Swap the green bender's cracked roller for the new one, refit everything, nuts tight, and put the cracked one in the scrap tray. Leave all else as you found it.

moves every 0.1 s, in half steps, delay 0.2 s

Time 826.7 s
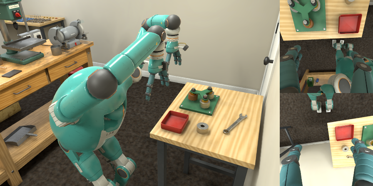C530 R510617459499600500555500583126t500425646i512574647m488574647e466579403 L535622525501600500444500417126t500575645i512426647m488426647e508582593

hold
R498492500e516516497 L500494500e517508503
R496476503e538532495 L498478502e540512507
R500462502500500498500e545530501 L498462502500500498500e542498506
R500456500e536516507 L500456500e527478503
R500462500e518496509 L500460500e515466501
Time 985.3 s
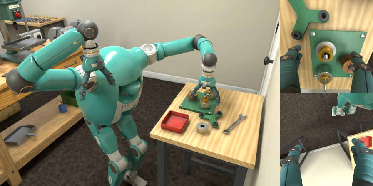C530 R451607446500600500568500573126t500425646i512574647m488574647e388585429 L580668516500600500413500549126t500575646i512426647m488426647e585611591

L489444516t500491499i500511499m500510499
L481446530t500493500i500511500m500510500
L474460546t500494500i500511500m500511500
L467480559t500494500i500512500m500511500
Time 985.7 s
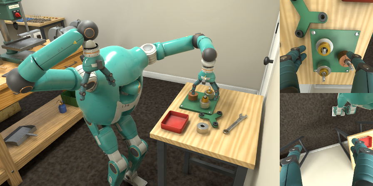C530 R451607446500600500568500573126t500425646i512574647m488574647e388585429 L579660517500600500413500549105t500562646i512440647m488440647e584608592

L462496566t500494500i500505500m500510500
L465506560t500493500i500505500m500504500
L474508544t500492500i500503500m500504500
L487506525t500502500i500502500m500501500
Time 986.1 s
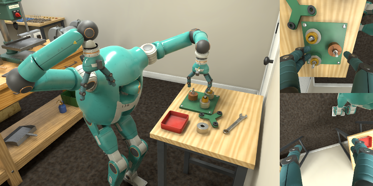C530 R451607446500600500568500573126t500425646i512574647m488574647e388585429 L572655529501600500413501549084t500554646i512453647m488452647e580604604

L494502509t500497500i500506500m500507500
L498500502t500497500i500501500m500501500
Lt500494500
Lt500496500i500502500m500502500
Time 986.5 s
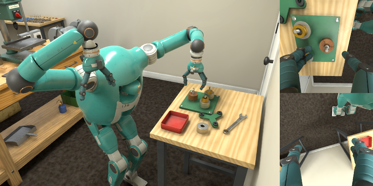C530 R451607446500600500568500573126t500425646i512574647m488574647e388585429 L568656536500600500413500549078t500551646i512456647m488456647e577602610

L502508500i500499500m500499500
L502518500
L500532500e500500500
L500546500
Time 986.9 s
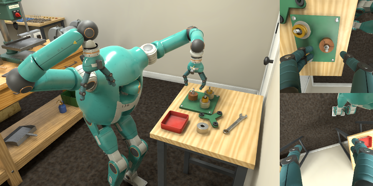C530 R451607446500600500568500573126t500425646i512574647m488574647e388585429 L568657536500600500413500549070t500545646i512458647m488458647e577602610

L500550500
L500548500
L500536500
L500524500
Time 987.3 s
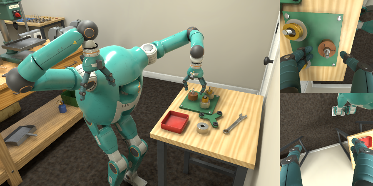C530 R451607446500600500568500573126t500425646i512574647m488574647e388584429 L568666536500600500413500549071t500545646i512457647m488457647e578604610

L500514500
hold
hold
hold
